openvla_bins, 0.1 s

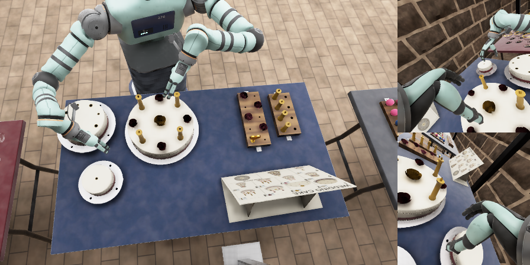R -383 44 966, 2 30 96, 85 50 -18, 66, tips 13 0 104, 18 79 105, 4 78 106. L -109 -172 940, -40 37 84, 21 -85 48, 78, tips 12 6 104, 18 -84 105, 3 -84 105. Base. Camera 1117, 5 -39 -92

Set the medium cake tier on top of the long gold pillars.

129 128 128 128 128 128 209 128 128 128 128 128 128 128 128 128 129 128 128 128 128 128 245 128 128 128 128 128 128 128 128 128 123 122 130
